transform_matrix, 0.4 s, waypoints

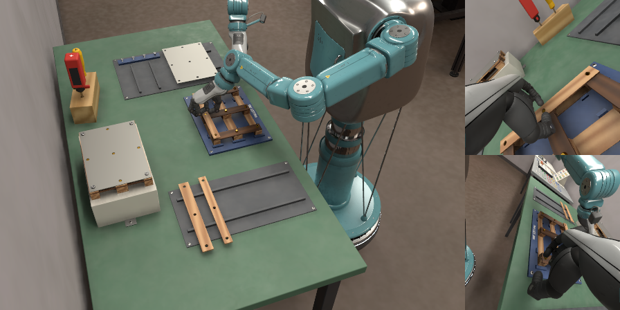R 376 -142 64, -6 3 -100, 43 90 0, 21, tips 17 22 106, 17 72 108, 6 44 74. L 557 4 29, 0 -4 -100, -100 1 0, 9, tips 18 -29 107, 18 -62 108, 6 -45 62. Base. Camera 865 1145 1016, -24 -67 -70, -94 33 0
right matrix: -0.900 0.431 -0.058 0.376 0.430 0.902 0.027 -0.142 0.064 0.000 -0.998 0.064; gripper: 0.021; thumb: 0.017 0.022 0.106; index: 0.017 0.072 0.108; middle: 0.006 0.044 0.074
left matrix: -0.015 -1.000 -0.003 0.557 -0.999 0.015 -0.039 0.004 0.039 0.002 -0.999 0.029; gripper: 0.009; thumb: 0.018 -0.029 0.107; index: 0.018 -0.062 0.108; middle: 0.006 -0.045 0.062
base: 0.000 0.000 0.000

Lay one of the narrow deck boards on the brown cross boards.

right matrix: -0.900 0.431 -0.059 0.377 0.430 0.902 0.028 -0.142 0.065 0.000 -0.998 0.064; thumb: 0.017 0.021 0.107; index: 0.017 0.073 0.108
left matrix: -0.015 -1.000 -0.003 0.558 -0.999 0.015 -0.039 0.004 0.039 0.002 -0.999 0.026; gripper: 0.000; thumb: 0.018 -0.034 0.105; index: 0.019 -0.056 0.105
